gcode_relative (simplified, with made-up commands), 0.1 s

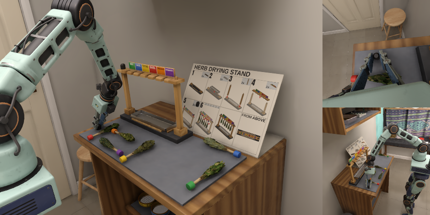R 471 417 39, -8 57 -82, 99 15 1, 23. Base. Camera -26 -653 529, 60 72 -36, 74 -67 -10

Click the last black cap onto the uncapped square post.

G91 G1 X0.0 Y-0.5 Z4.0 A0.0 B0.0 C0.0 S11.7
